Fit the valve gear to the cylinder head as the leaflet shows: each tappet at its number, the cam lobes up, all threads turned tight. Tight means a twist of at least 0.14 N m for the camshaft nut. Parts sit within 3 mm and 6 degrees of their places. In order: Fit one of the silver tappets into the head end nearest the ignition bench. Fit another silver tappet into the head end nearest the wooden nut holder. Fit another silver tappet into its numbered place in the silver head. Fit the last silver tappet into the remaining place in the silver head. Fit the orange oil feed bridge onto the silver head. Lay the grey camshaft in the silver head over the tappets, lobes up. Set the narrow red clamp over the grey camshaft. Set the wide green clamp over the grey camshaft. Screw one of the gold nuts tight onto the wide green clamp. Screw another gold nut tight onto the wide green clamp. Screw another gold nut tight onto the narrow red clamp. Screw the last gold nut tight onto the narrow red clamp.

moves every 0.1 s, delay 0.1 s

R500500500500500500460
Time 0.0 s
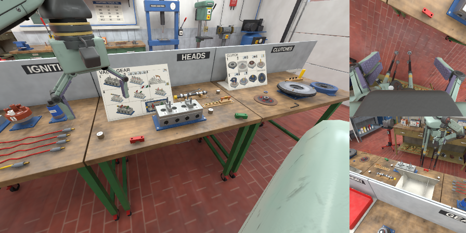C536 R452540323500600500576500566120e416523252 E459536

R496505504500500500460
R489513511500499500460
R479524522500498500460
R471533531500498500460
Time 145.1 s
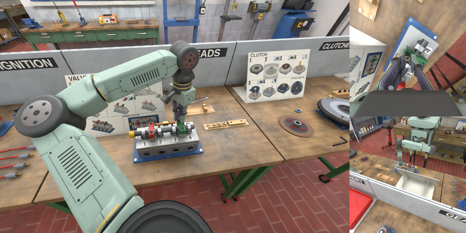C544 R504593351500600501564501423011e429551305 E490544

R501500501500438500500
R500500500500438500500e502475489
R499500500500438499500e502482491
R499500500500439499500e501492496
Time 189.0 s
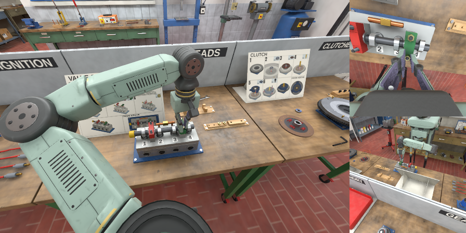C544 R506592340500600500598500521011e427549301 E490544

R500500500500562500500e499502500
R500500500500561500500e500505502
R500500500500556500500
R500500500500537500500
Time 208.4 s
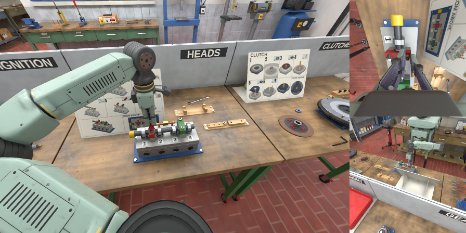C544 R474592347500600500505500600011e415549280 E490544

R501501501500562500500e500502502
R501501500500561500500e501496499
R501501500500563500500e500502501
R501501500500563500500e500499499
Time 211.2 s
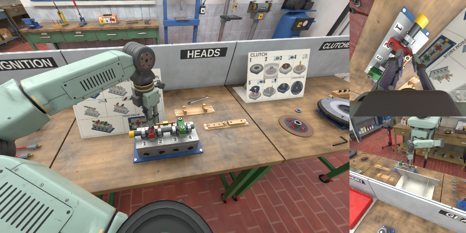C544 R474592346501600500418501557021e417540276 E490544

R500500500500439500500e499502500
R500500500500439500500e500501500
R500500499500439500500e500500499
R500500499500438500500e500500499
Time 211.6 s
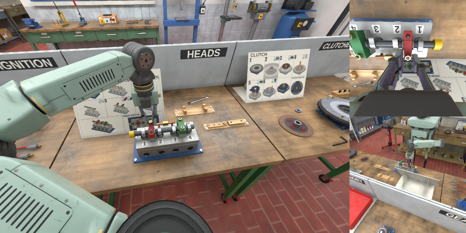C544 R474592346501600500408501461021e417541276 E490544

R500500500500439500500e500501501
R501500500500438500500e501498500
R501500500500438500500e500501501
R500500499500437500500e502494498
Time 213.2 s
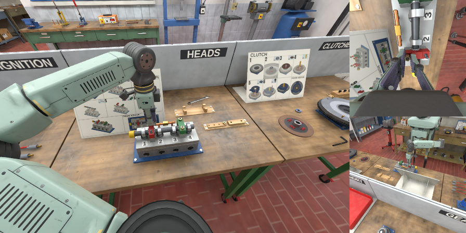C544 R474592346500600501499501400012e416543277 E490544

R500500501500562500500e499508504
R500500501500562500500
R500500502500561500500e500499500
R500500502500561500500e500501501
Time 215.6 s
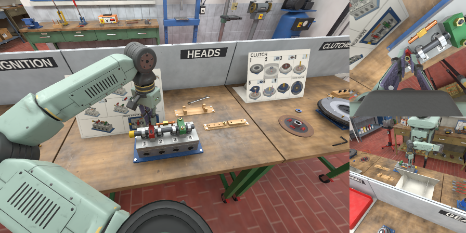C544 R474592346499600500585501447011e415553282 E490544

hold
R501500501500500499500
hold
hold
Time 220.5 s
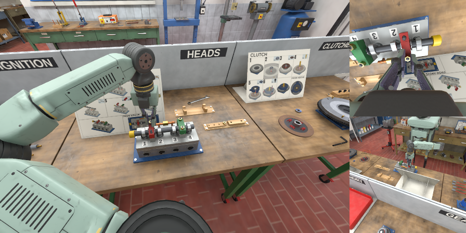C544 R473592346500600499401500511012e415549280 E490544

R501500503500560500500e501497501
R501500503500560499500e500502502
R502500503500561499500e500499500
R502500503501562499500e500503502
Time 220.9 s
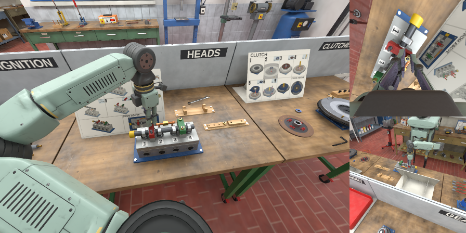C544 R473592346500600499455501589012e415549280 E490544

R502500502501561499500e501498500
R502500502500561499500e500502502
R503500502500561499500e500499500
R503500501500561499500e500503502
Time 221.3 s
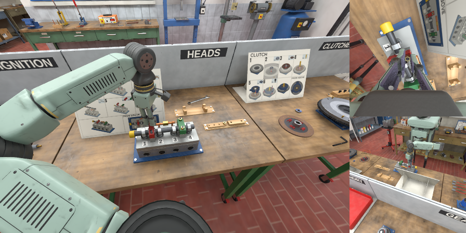C544 R473592346499600499541501591012e415549281 E490544

R503500501500560499500e501498500
R503500501500562499500e500501501
R502500500500561499500e500499499
R502500500500562499500e499503500
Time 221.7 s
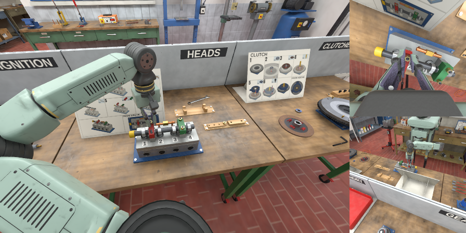C544 R474592346499600500596501527012e415549280 E490544

R502500500500561500500
R502500500500556500500
R501500500500537499500
R501500500
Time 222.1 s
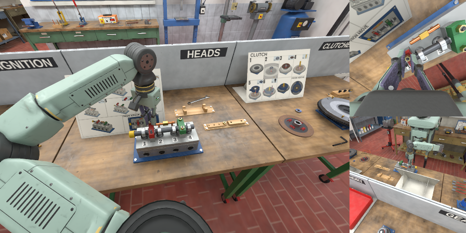C544 R474592346499600500585501447012e415555282 E490544

hold
R501500500500500500500
R501500500500496500510
R501500500500475500509
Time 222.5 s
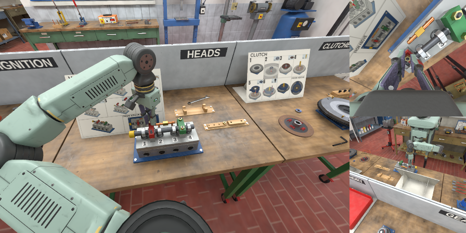C544 R474592346500600501582501443012e414555282 E490544

R501500500500452500500e502481493
R500500500500440500500
R499500501500438500500
R500500501500439499500e505475490
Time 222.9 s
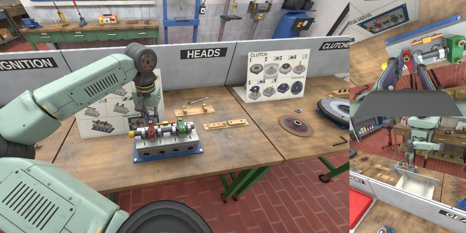C544 R474593346499600500600501507021e416546280 E490544

R500500501500438500500
R499499500500438500500e503488495
R499500500501438500500e500498498
R499500500501437500500e499502499
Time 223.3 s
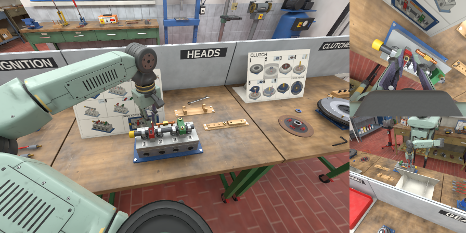C544 R474592347499600499566501575021e417540277 E490544

R500500500500438500500e499502500
R500500500500440500500e500500499
R499500500500438500500e499502500
R499500500500438500500e499500498
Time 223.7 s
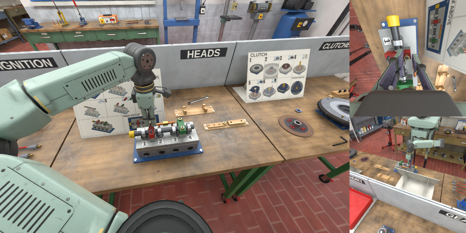C544 R474592347500600499483501599021e417540277 E490544

R500500500500439500500e499502500
R500500500500437500500e499501499
R500500500500437500500e499500498
R500500499500438500500e499501499
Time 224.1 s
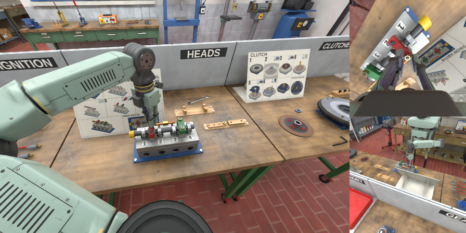C544 R474592347501600499412501548021e417541277 E490544

R500500499500438500500e500498498
R500500500500439500500e499501499
R500500499500438500500e500500499
R500500499500439500500e500501500
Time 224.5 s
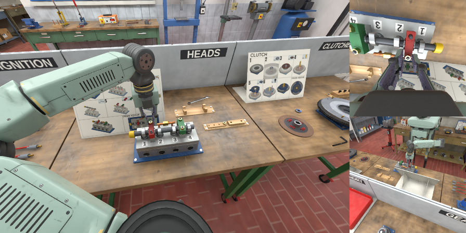C544 R473593346501600500408501461021e417541276 E490544

R500500499500438501500e500501501
R501500500500438500500e501499501
R501500500500437500500e500501501
R500500500500438500500e502495499
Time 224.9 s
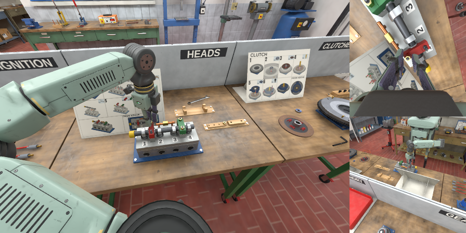C544 R474592346500600501473501404021e417541276 E490544

R500500500500442500500
R500500500500463500500
R501499500500486500500
hold
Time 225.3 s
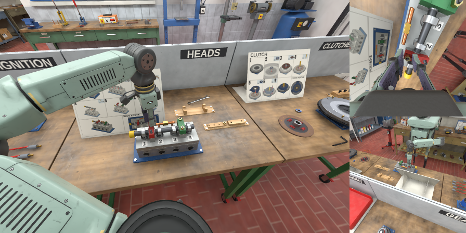C544 R474592346500600501546501411021e418536275 E490544

hold
R500500500500505500479
R499500500500512500500
R499501500500530500500
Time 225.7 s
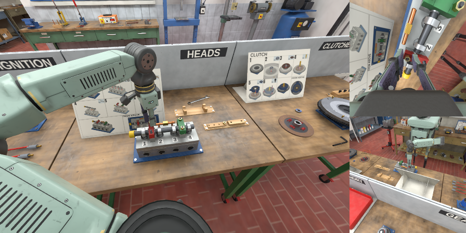C544 R474592346500600500547501412020e418536275 E490544

R499501500500549500500e492525508
R500500501500560500500
R500500501500562500500
R500500501500561500500
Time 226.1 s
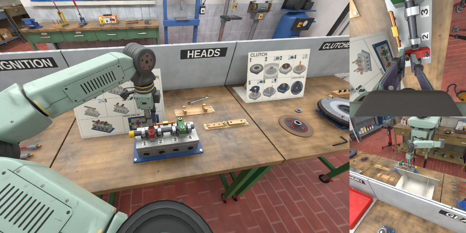C544 R474592346500600500487500401012e416544278 E490544

R500500502500561499500e498510504
R500500502500561499500e500500500
R500500502500562500500e500499500
R501500502501561500500e500501501
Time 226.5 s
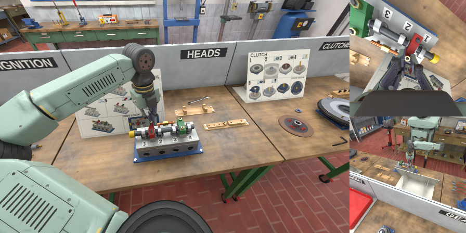C544 R473592346500600500415500447011e415549280 E490544

R501500502501562499500e500500500
R501500502500561499500e500501501
R501500502500561499500e500501501
R501500502500562499500e500501501
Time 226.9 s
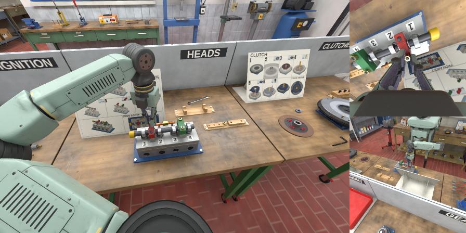C544 R473593346500600499409500543011e415549280 E490544

R501500502500561499500e501500502
R502500502500561500500e501500502
R502500502500561500500e500500501
R502500502500562499500e500500501
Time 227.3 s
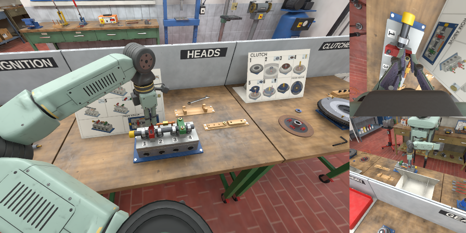C544 R473592346500600499464501593011e415549280 E490544

R502500501500561499500e500500501
R502500501500562499500e500501501
R502500501500562499500e500502501
R502500501500561499500e500501500
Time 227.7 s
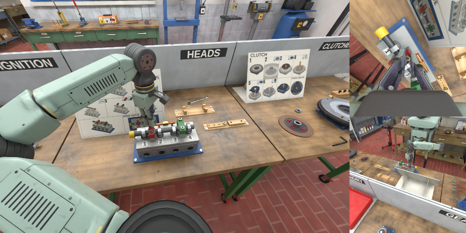C544 R474593346499600499550501587011e415549281 E490544

R501500501500562500500e500500500
R501500501500562500500e500500500
R501500501500561500500e499500499
R501500501500561499500
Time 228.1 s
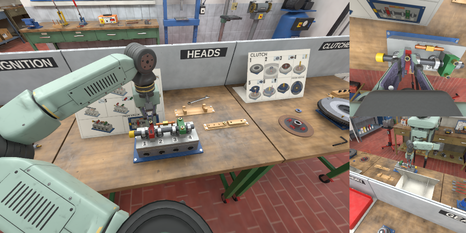C544 R474593346499600500599501516011e415549281 E490544

R501500501500557499500
R501500501500537500500
hold
hold
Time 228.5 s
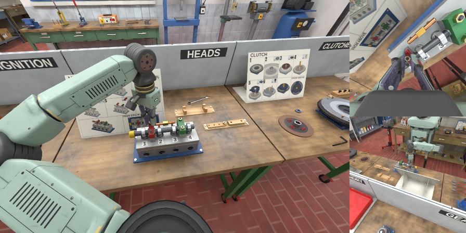C544 R474593346499600500583500444011e415554282 E490544

hold
R501500501501475500510e501488495
R501500502501450500500
R501500502501438500500
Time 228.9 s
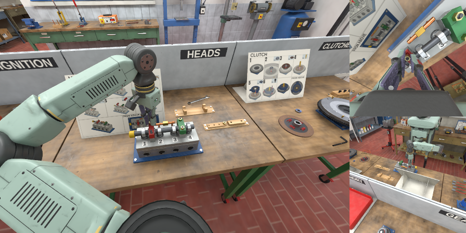C544 R474593346499600500588501453012e415553282 E490544

R500500501500439500500e504476490
R499500500500439500500
R500500500500438500500e503484493
R500500500501438500500e501492496
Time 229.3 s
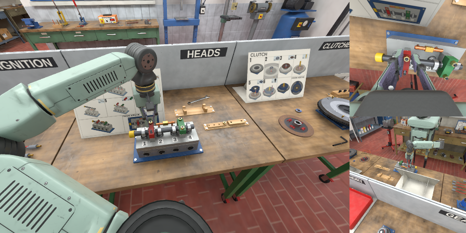C544 R474593347499600499592501539022e417542278 E490544

R499500500501439500500e500498498
R499500500500438500500e501497498
R500500501500437499500e499502500
R500500501500438500500e499500499
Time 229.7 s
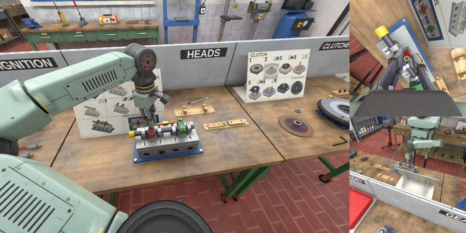C544 R474593347500600499527501596022e417540277 E490544

R499500500500439500500e499502499
R499500499500438500500e499502499
R499500499500439500500e499500498
R500500500500438500500e499501499
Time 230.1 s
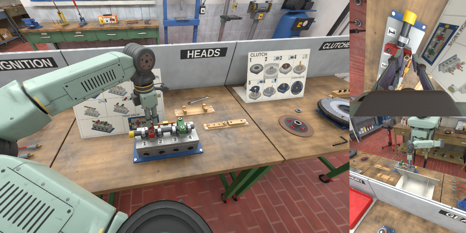C544 R474593347501600499441501580022e417541277 E490544

R500500500500438501500e500499499
R500500500500439501500e499502500
R500500499500442500500
R500500499500463500500e501495497
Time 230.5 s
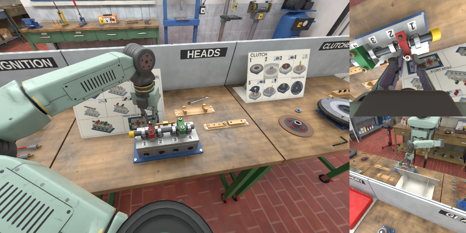C544 R473593347500600500400500493022e417540276 E490544

R500499500500485500500
hold
R500500500
R500500500500501500478
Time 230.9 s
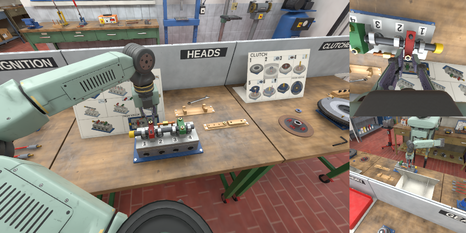C544 R474593346501600500404501471022e417540276 E490544

R500500500500504500500
R500500500500511500500
R500500500500530500500
R500500500500549500500
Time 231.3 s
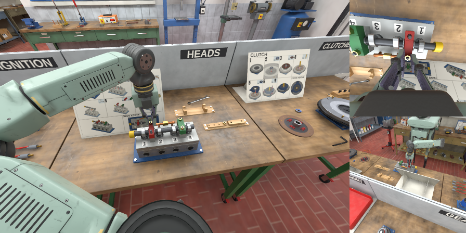C544 R473593346501600500402501478013e417541276 E490544

R500500501500560500500
R500500501500561500500
R500500501500560500500e499508504
R500500501500562500500e500504503
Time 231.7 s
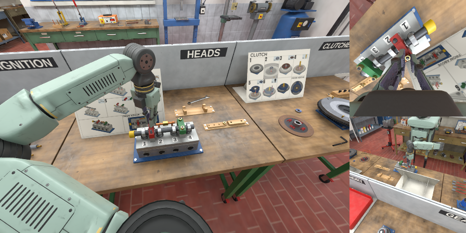C544 R474593346500600500415500552012e415549280 E490544

R500500501500560500500e501497500
R500500502500560500500e500501501
R500500502500561500500e501497500
R500500502500560500500e500502502
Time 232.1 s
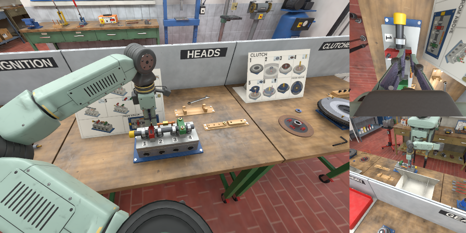C544 R474593346500600499487501599012e415550281 E490544

R500500502500561500500e501497500
R500500503500562500500e500501501
R500500503500562500500e501497500
R501500503500561499500e499503501
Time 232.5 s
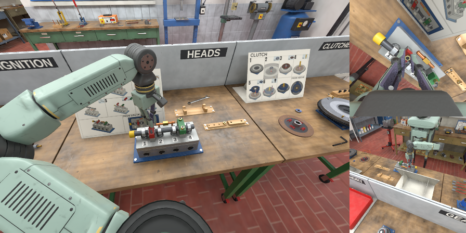C544 R474593346499600499576501565012e415550281 E490544

R501500503501561499500e500497498
R501500502501562499500
R501500502501562500500e499513506
R501500503501559500500
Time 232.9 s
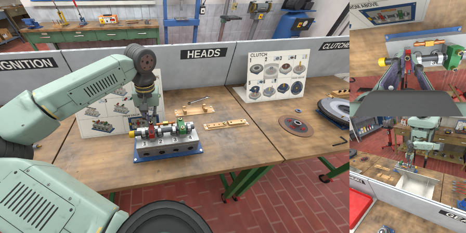C544 R474593346500600500599500484012e415552282 E490544

R501500501501538500500
hold
hold
hold
